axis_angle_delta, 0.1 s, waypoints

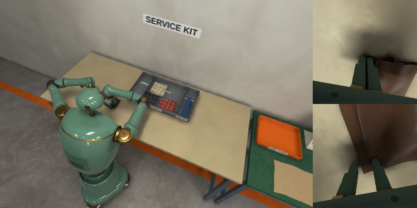R 431 43 23, 0 -1 -100, 99 -15 0, 27. L 453 240 16, 0 1 -100, 99 -15 0, 2. Base. Camera -352 -580 1287, 60 17 -78, 36 -93 7

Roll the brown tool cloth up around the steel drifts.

right position: 0.1 -0.1 -1.0; rotation: 0.81 -0.29 -0.51 0.2
left position: 0.0 0.0 0.0; rotation: -0.95 0.21 -0.24 0.4; gripper: 0.0
base: 0.0 0.1 0.0
